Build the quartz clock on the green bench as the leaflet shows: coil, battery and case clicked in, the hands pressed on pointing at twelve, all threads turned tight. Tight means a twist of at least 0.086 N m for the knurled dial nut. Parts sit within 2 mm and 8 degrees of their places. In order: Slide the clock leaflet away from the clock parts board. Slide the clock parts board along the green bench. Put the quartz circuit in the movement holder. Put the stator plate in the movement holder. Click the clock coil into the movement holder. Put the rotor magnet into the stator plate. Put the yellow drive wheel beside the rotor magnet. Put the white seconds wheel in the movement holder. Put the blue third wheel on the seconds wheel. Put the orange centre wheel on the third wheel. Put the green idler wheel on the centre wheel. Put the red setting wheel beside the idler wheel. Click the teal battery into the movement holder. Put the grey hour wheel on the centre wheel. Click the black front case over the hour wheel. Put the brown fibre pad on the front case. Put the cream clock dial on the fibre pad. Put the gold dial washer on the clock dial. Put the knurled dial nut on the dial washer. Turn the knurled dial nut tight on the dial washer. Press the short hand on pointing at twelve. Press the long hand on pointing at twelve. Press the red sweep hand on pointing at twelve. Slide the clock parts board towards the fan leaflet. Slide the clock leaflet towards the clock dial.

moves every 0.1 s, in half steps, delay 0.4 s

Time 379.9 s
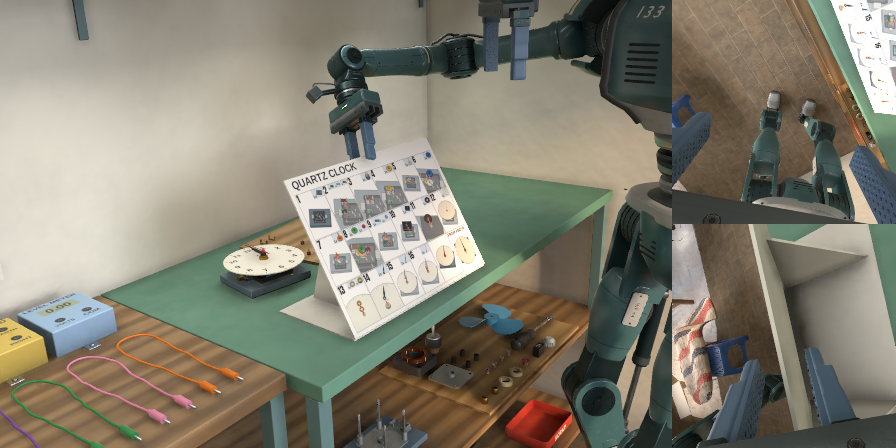C518 R511578575512581442437551558034e568539647 L562534513500600501489499599110e603490451

R498450510
R500460500
R501474499
R500488500
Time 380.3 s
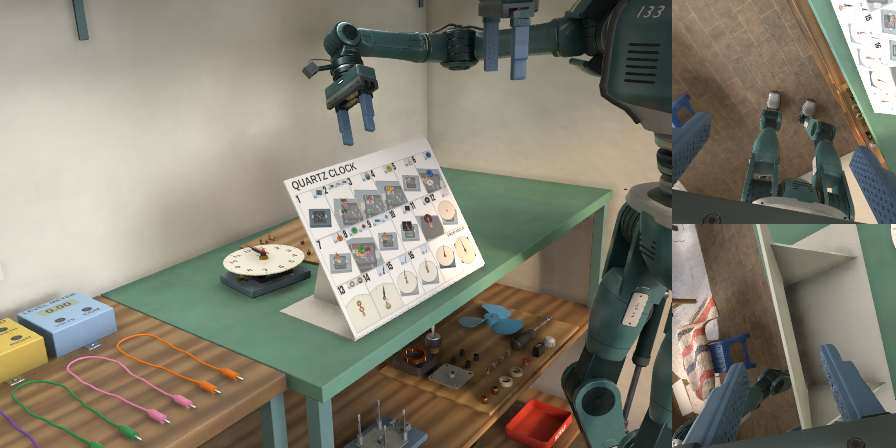C518 R509567583511581442437551558062e569534650 L562534514500600501489499599110e603490451

R500496500
hold
hold
hold
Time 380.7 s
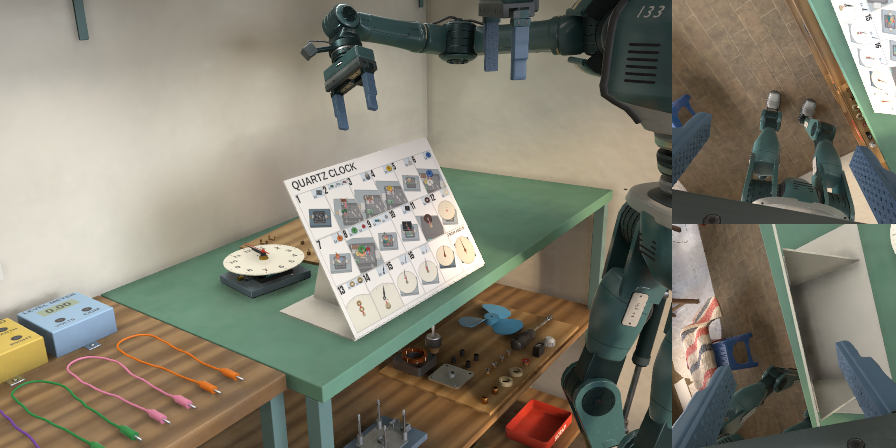C518 R509559584511581442437551558080e568531649 L562534513500600501489499599110e603490451

hold
hold
hold
hold
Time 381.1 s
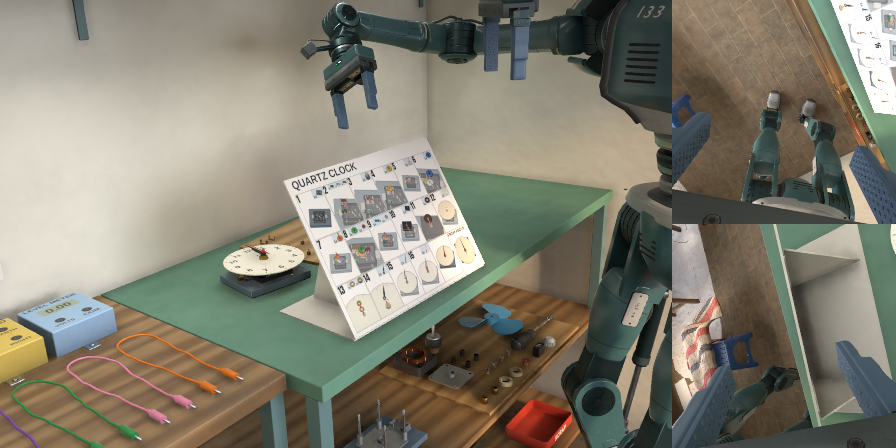C518 R509559584512581442437551558080e568531649 L562534513500600501489499599110e603490451

hold
hold
hold
hold
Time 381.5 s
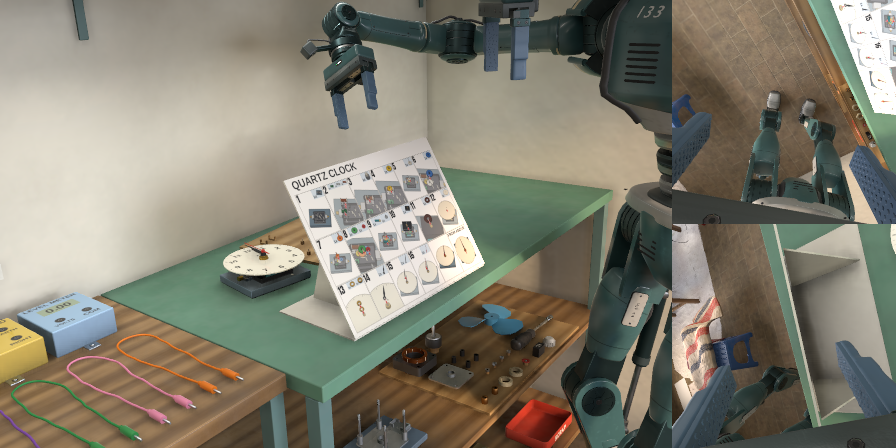C518 R509559584512581442437551558080e568531649 L562534513500600501489499599110e603490451

done
